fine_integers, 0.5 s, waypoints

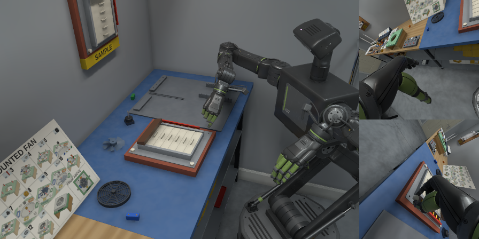R 385 -191 883, 26 -16 -95, 58 81 2, 6, tips 15 32 124, 16 60 125, 6 45 62, -10 43 56, -22 42 51. L 321 301 1000, 0 0 -100, -100 0 0, 96, tips 15 12 123, 21 -106 124, 4 -106 125, -13 -107 122, -28 -104 102. Base. Camera 881 940 1744, -25 -79 -56, -95 32 -3
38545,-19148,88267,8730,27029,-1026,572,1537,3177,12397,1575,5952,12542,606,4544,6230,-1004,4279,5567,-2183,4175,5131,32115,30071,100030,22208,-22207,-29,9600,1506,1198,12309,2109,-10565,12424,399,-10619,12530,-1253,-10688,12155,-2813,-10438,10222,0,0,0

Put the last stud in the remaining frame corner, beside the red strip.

38505,-18326,87112,8450,27080,-896,0,1634,4155,12137,1767,4862,12196,599,4490,6300,-1036,4226,5581,-2118,4094,5155,32098,30049,100041,22208,-22209,-31,9600,1506,1197,12309,2109,-10565,12424,399,-10619,12530,-1253,-10688,12155,-2813,-10438,10222,7,3,-1
